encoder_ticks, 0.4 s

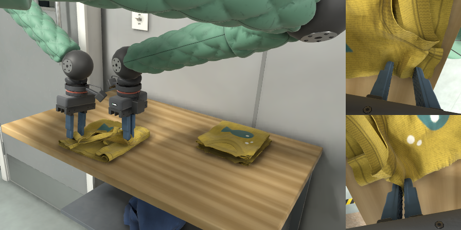R joints 85 38 -112 116 74 -70 -8, 623 -93 880, -1 0 -100, 100 1 -1, 5. L joints 91 32 -125 117 82 -60 -5, 575 81 849, -12 0 -99, -99 0 12, 31. Torso joints 783. Base. Camera -13 -658 1283, 78 51 -37, 56 -82 5
3012,2479,774,3373,2889,1255,1957,5,3087,2417,631,3379,2977,1366,1992,31,783,0,0,2048

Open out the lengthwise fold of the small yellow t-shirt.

3012,2479,774,3373,2889,1255,1957,6,3087,2417,631,3377,2974,1366,1991,25,783,0,0,2048
